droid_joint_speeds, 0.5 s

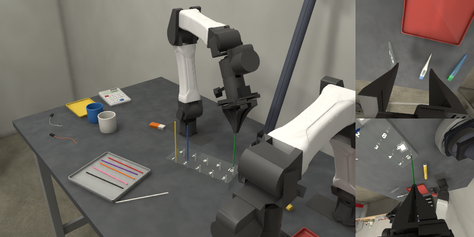R joints 75 -11 107 56 90 0, 139 -17 163, 13 46 -88, -96 27 0, 3. L joints 1 28 73 82 89 -3, 399 296 109, -5 -1 -100, 5 100 -2, 75. Camera 822 521 655, -58 -67 -47, -75 66 -2

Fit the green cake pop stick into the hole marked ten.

[0.00, 0.00, 0.08, -0.07, 0.00, 0.00, 1.00, 0.00, 0.00, 0.00, 0.00, 0.00, 0.00, 0.00]
